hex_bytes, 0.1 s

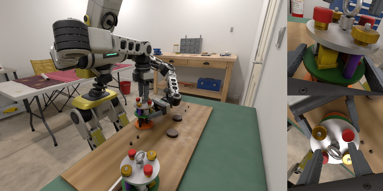R -6 252 639, 0 100 0, 43 0 -90, 44. L -4 339 640, -83 9 -56, -56 0 83, 94. Base. Camera 424, -1 36 93, 100 2 0

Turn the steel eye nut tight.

8008008007FF80053499F8008008008008008003BB800800800
